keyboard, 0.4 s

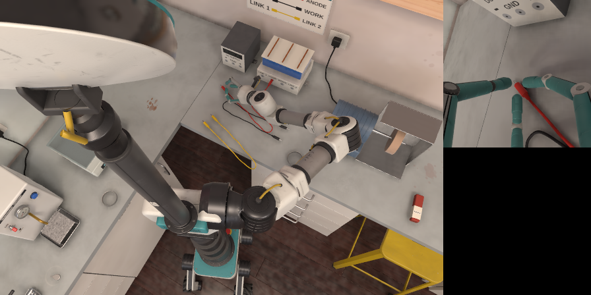R -78 1342 861, -51 56 65, 34 83 -45, 18, tips 0 -15 200, 13 7 200, -13 8 199. Base. Camera 2282, -8 92 38, 100 8 0

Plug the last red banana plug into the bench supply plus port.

> a9 f8 w1 x1
